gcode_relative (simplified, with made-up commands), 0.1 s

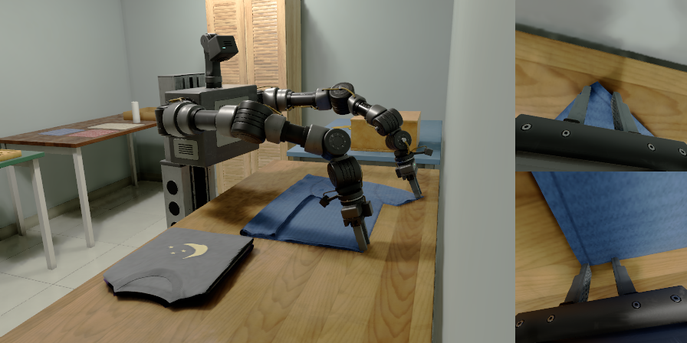R 745 -242 16, 28 5 -96, -18 98 0, 33. L 763 263 17, 37 6 -93, 19 -98 1, 33. Base. Camera 1123 -1311 527, -54 80 -26, 83 55 -4

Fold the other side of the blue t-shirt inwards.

G4 P0
